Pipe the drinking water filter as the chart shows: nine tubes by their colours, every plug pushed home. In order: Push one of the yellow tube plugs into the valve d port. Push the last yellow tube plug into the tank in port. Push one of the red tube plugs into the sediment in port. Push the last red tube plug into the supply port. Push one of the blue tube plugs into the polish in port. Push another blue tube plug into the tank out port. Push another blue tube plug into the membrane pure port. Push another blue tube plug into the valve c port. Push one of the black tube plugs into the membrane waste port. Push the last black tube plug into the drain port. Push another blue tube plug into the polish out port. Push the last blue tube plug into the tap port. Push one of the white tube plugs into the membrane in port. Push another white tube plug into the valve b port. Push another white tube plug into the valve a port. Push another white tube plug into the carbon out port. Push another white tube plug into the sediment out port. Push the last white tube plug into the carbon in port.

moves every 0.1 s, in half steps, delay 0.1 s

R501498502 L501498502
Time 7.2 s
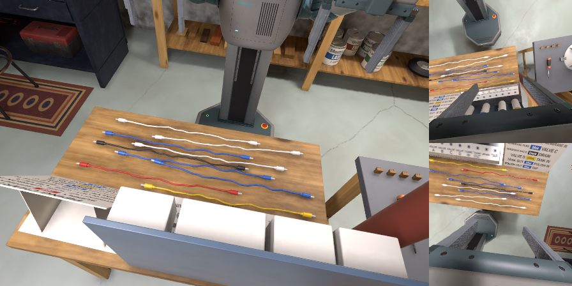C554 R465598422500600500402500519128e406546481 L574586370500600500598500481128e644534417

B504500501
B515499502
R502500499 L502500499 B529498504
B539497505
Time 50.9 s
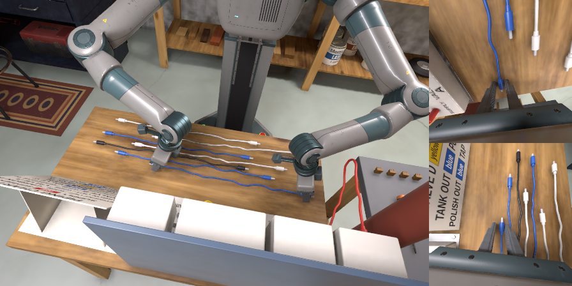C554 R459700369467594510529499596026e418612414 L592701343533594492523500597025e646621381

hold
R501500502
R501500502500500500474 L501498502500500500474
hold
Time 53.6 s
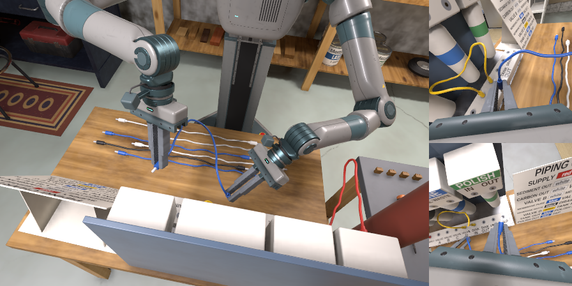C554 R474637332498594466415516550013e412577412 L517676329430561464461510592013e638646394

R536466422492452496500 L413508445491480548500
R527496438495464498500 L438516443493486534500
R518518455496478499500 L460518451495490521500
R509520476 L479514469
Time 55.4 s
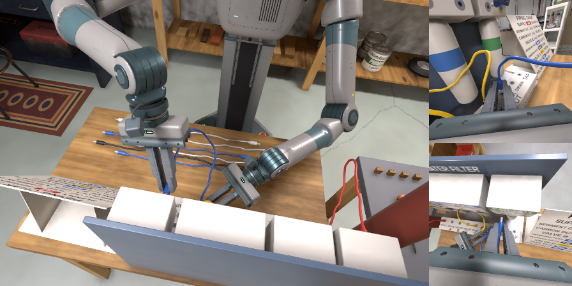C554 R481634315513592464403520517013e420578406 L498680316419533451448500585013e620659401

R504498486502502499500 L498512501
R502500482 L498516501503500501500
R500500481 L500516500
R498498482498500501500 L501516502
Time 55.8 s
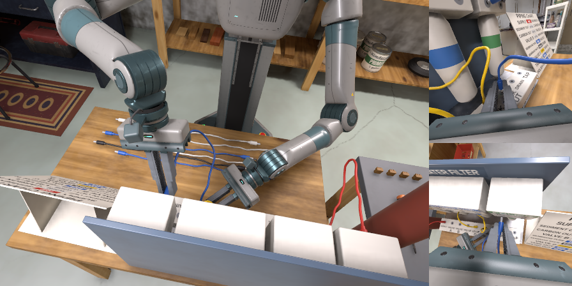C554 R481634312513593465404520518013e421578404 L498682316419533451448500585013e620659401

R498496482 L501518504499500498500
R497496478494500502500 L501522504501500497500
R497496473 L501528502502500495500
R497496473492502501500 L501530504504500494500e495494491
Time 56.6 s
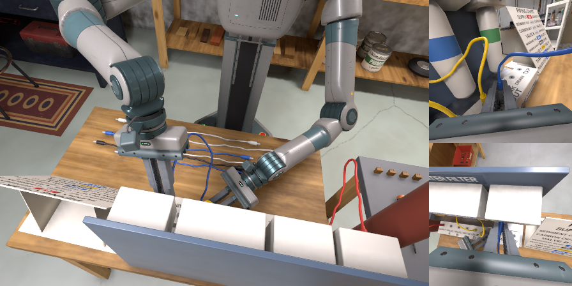C554 R480634308512593464404520518013e425578402 L498686316420534451448500585013e619659401

hold
R499498492496500499500 L501510504502500499500
R500498500497500499513 L501500504501500502513
R501498502500500500500 L501498504
hold
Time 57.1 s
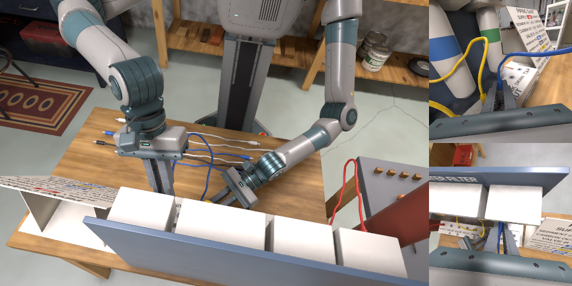C554 R480634308513593465404520517015e425578402 L498686316420533450447500585020e620659401

hold
R501492508 L503494508
R490474525498506501500 L517486524500504494500
R475460543500514500500 L534478543501506485500
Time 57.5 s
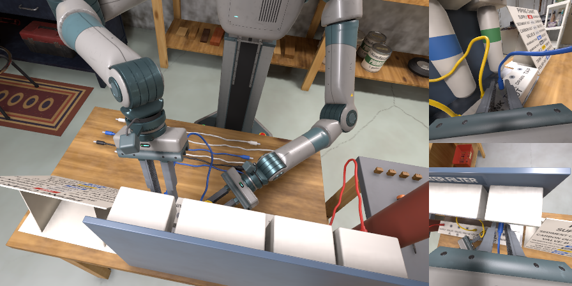C554 R480634308513593465404520518026e424578402 L498686316420534451447500585026e620660402

R450466568503530501500 L538470567507512470500
R430490590506542504500 L531470584510516456500e538464470
R416522599506554506500 L528474594511520445500e527446448
R410546601508558506500 L533482594511522441500
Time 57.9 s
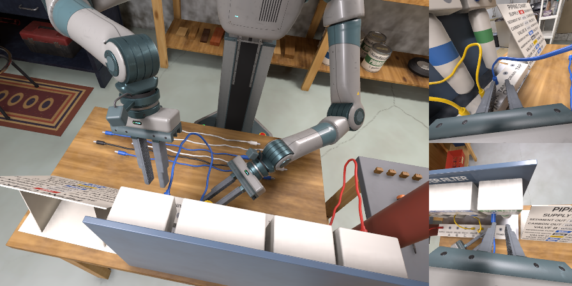C554 R473629318506593464407519532026e416574409 L504682326423547456453505588026e627658401

R411564599508560506500 L550490584512522438500
R415574597508560506500 L571494571514522438500
R423582595508560506500e461526541 L589496554514522438500
R429584595508560506500e468528536 L598498544514522438500
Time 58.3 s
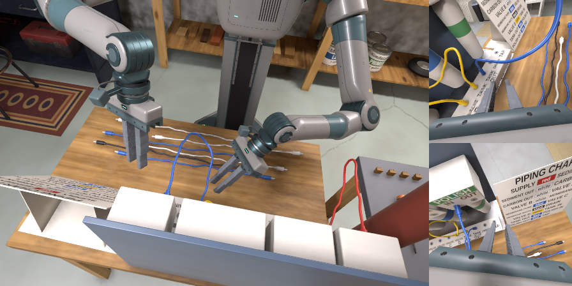C554 R458639335491594468424514563026e406577419 L512680341440574468467514594026e630647392

R434588597508560506500e472536535 L602500537514522438500
R435586599508560506500 L603500534516522437500
R436586601508560506500 L601498535516524435500
R436586601508560506500 L602498537514524436500
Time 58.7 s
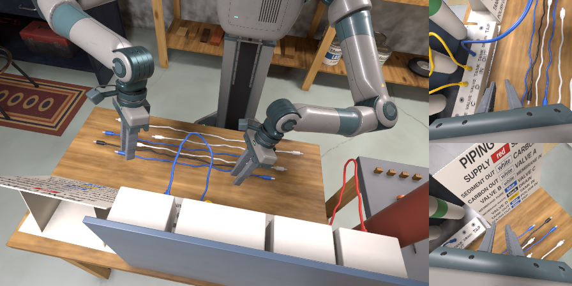C554 R445654352478595478451509587026e400583426 L529680347468593480485515598026e631634382

R437586598508560506500 L598498538514522438500e471438459
R437588598508560506500 L599500540514522438500e472428457
R443592592506558506500 L593508542514520438500e468420456
R449594584506556506500 L587520542513520440500e460422459
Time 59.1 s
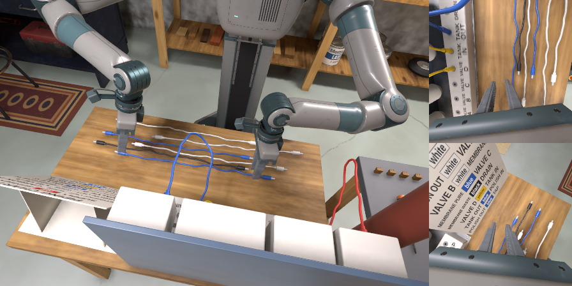C554 R434670369470595492486503599026e395591434 L546681353502599490503510599026e628623375

R460588563506544504500 L567538534511516452500e459436468
R473578543503530503500 L546550524507510466500e462452475
R488550521 L525540512504506482500e474472486
R497524510501506502500 L513520506e485486493
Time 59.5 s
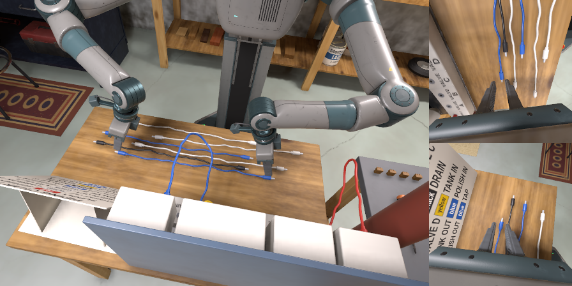C554 R426686381467594505514500599026e394598438 L558686359531595494515501599026e622612369

hold
R503498503
hold
hold
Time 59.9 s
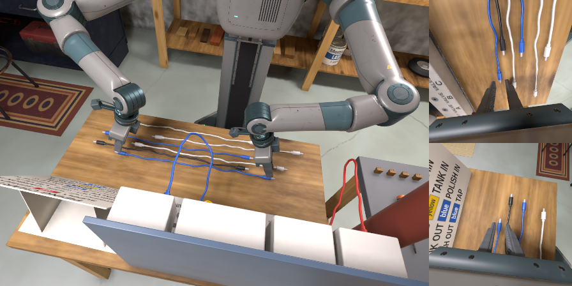C554 R426689382466594506517500599026e394600438 L559689360534594494517500599026e620610368

hold
R503496501
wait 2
R501524497 L504528499500504500500
R499550496 L506556498500508500500
R499558496 L506564498
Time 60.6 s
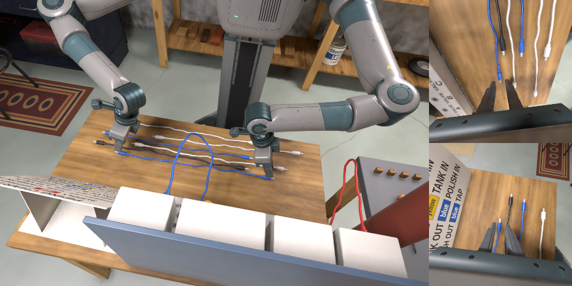C554 R425690382466594506517500599026e394600438 L559690360534594494517500599026e620610368

R497546499 L504548499
R502526499 L500526500
R503516503 L501516502
hold
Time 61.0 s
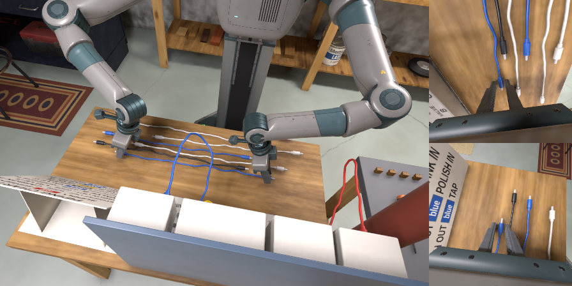C554 R425699381466594506517499599026e396604437 L560700359534594494520500598026e619615370

hold
hold
R501500502498500501474 L503500501500500500474
hold
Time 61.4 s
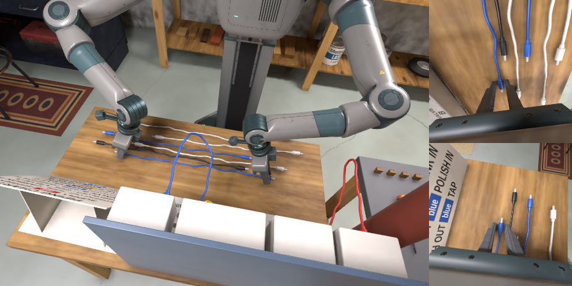C554 R425700381466594506517500599026e396605437 L560701359534594493520500598026e619615370

hold
hold
hold
hold
R509468497499496498500 L498474501498498505500
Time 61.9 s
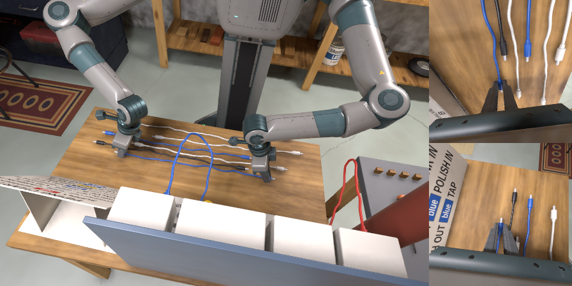C554 R425700382466594505517500599013e396605438 L560701359534594493520500598013e619615370

R516436492499490498500 L496452501496494512500
R531404479497478497500 L497436497493488523500
R543390470497466497500 L498436494490484533500
R556384455497458497500e507444470 L498440488487480543500
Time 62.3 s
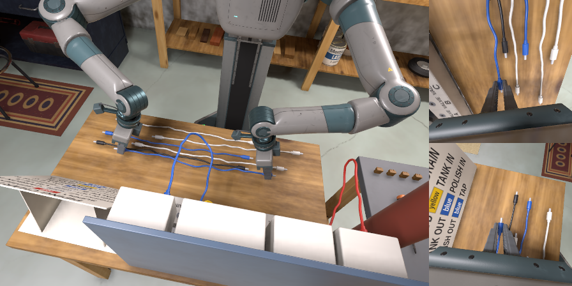C554 R428689379467594501508502600013e395601438 L559693359526596492516504599013e623612370

R566386445497454497500 L498440482486478545500
R574392438495454498500 L497446473487478547500
R581398434494454496500 L494450464487478547500
R582400431494452496500 L491462456485478548500
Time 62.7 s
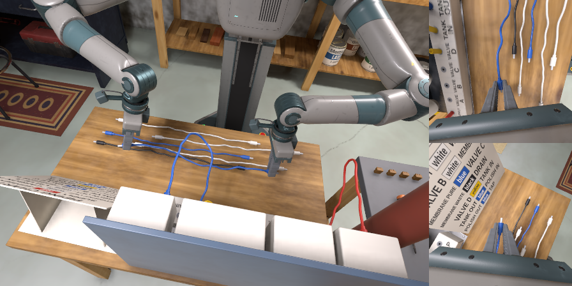C554 R439670369470595490481504598013e396592432 L558683355501599486500514599013e640609374

R585402428494452496500 L491468450485476548500
R584404426494452496500 L487476445485476548500
R584404426494452496500 L485480444485478548500
R583400429494452496500 L480486443483478548500
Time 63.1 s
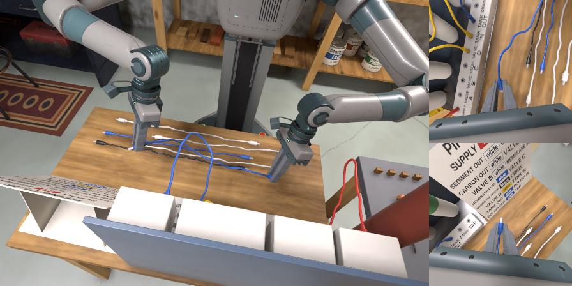C554 R454653356477595479454508588013e402584424 L556678346476594476481520596013e654611381

R580398432494452496500 L478490444483478548500
R583400433494452494500 L478494444483476548500
R586406432494452494500 L478494444485476548500
R596422429494452494500e555462451 L478496444485476548500
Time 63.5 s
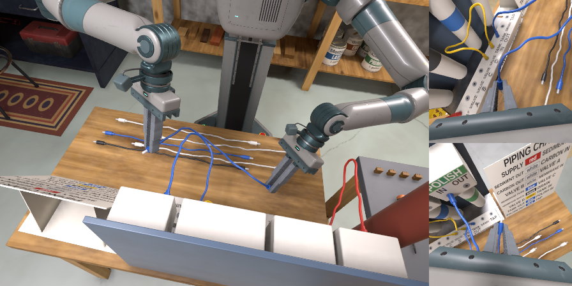C554 R468636343487595471430512571013e408576416 L552677336455581463462520590013e662617388

R605440425494452496500 L478498442485478548500
R615458422492452496500 L478500444483478548500
R620472420492452496500 L480500441483476548500e493576547
R620486418492452494500 L478502444483476548500e478592552
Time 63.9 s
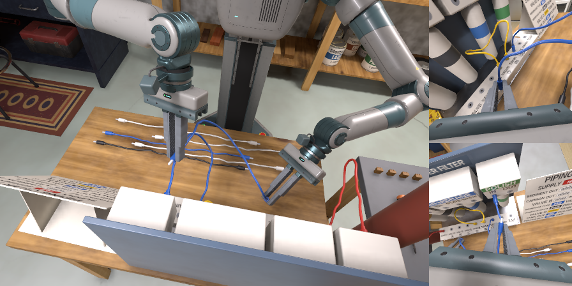C554 R487626330499594466413516547013e419570406 L548676325440562450446514583013e665627396

R616498419492454494500 L477502445485478548500e458612563
R607514423494462496500 L477506447485480543500e442620565
R591528432494472496500 L479510446487480536500e429612558
R564540448495484498500 L481514452491486522500e432582536
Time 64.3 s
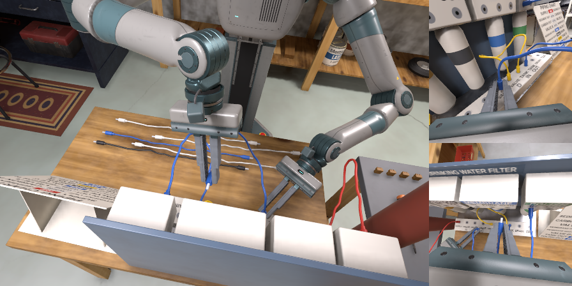C554 R507626315511593465404519522013e434571396 L545677315433540438433503574013e660644406

R537544466 L482516460496492512500e441554514
R514532485497498499500 L485510476e460528501
Le478512497
hold
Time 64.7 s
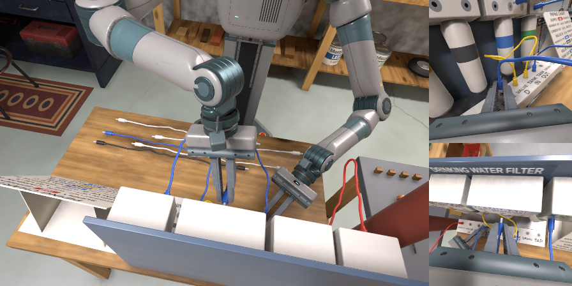C554 R513633309513592464404520517013e443576392 L542680308433533434430500571013e651655410

hold
hold
hold
hold
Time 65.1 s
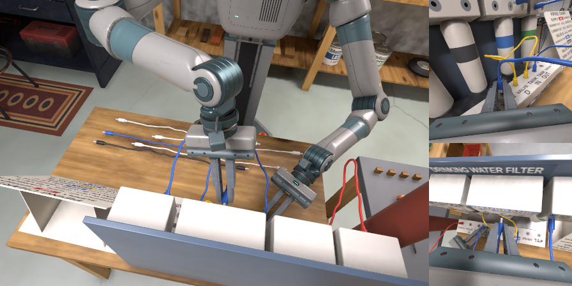C554 R513633309513592464404521517013e443576392 L542680308433533434430500571013e650655411

L497498503
R497498503
L497496503
hold
hold
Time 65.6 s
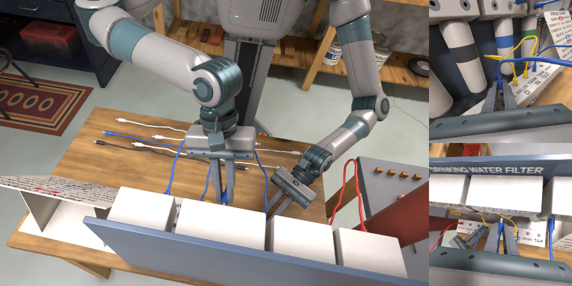C554 R513633309513592464404521517013e443576392 L542680308433533434430500571013e650655411

hold
L499498503
hold
R499498503 L499500503
R498500494501500502500 L498506501500498500500
R495500487 L498514501
R496500482 L498518501
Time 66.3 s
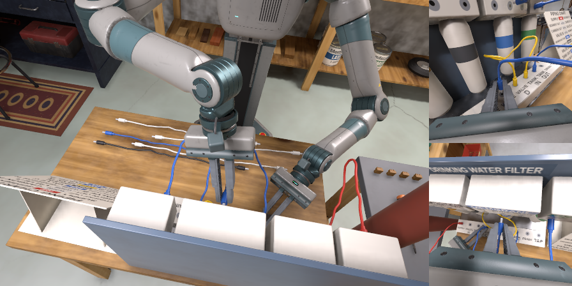C554 R513633308513592464404520517013e443576392 L541680308433533434430500571013e649656411

R494498483 L501518502e486514509
R495496485 L501518502499500498500e484516510
R494496483498500501500 L499520504e484516510
R495496479496502501500 L499524504501500497500e485512505
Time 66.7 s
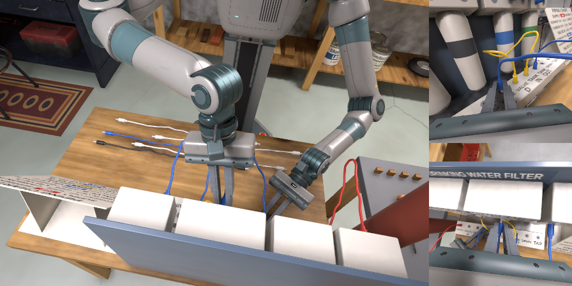C554 R512634305513593465403520517013e445576391 L541683308433533433429500571013e647658413

R493496473492502501500 L501532504504500494500e486508503
R493496475492502501500 L502532506506500494500e491504499
R493496475492502501500 L502536506508500493500
R493496475 L502536506
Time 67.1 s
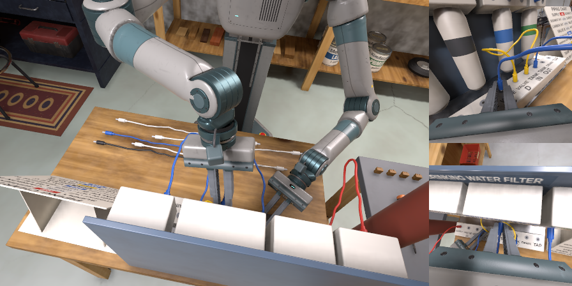C554 R512634303512593464403519517013e447577390 L541685308433532433429501571013e645660414

hold
hold
hold
R495496479492502501500 L502538506
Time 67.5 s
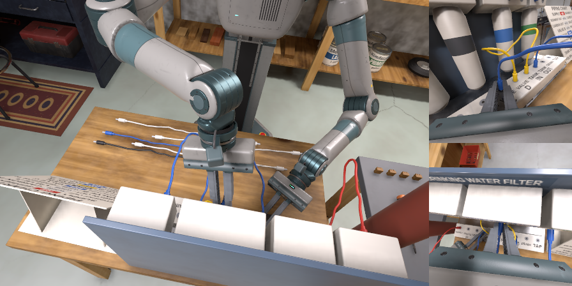C554 R512634302512592464403519517013e448577390 L541685308433532433429501571013e645660414

R493496475 L502542506510500492500
R493496473
L502542506
hold
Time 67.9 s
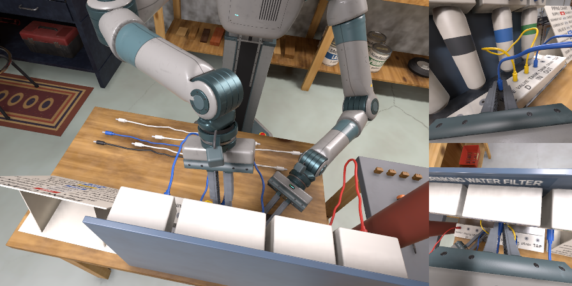C554 R512634302512593464403519517013e449577390 L541685308433532432429501571013e645660414

hold
R495496485494502500500 L502522506509500495500
R496496495496500499500 L502506506507500495500
R497496497 L502502506505500496500
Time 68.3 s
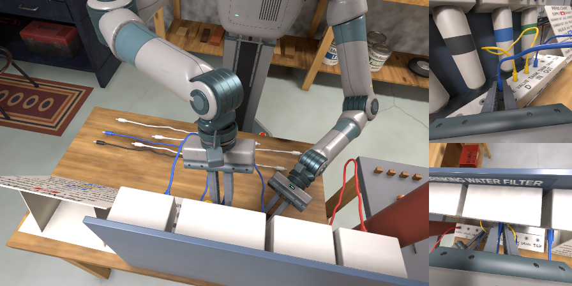C554 R512634302512593464403519517013e449577390 L541686308433532433429501570013e645660414

hold
R497496497
hold
hold
L501500504499500503500
